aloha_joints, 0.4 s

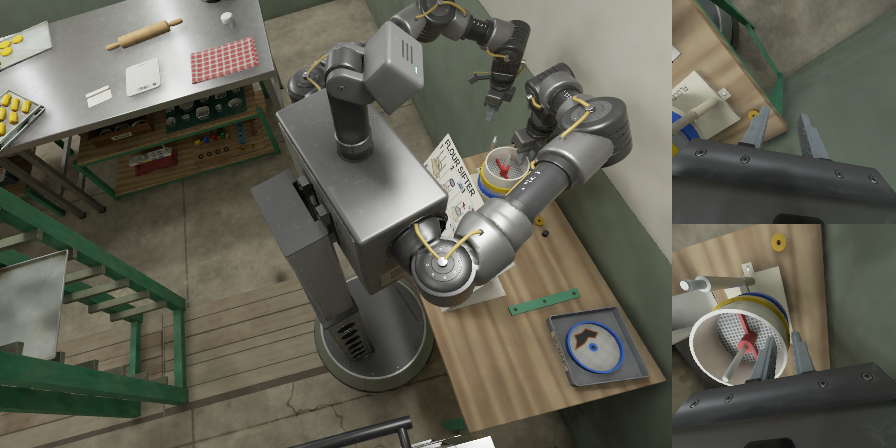R joints 99 -7 -120 70 -63 19 93, 581 -5 177, 0 0 -100, 97 -26 0, 22. L joints 93 14 -122 62 -63 16 81, 651 216 133, 0 0 -100, 87 50 0, 40. Torso joints 880. Base. Camera -109 -432 1154, 10 48 -87, 87 -46 -15
[1.623, 0.245, -2.121, 1.074, -1.102, 0.287, 1.406, 0.36, 1.734, -0.115, -2.102, 1.215, -1.098, 0.330, 1.627, 0.20, 0.880, 0.000, 0.000, 0.000]

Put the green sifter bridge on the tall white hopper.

[1.624, 0.247, -2.120, 1.077, -1.102, 0.285, 1.407, 0.36, 1.780, -0.101, -2.077, 1.243, -1.126, 0.355, 1.623, 0.20, 0.881, 0.000, 0.000, 0.000]
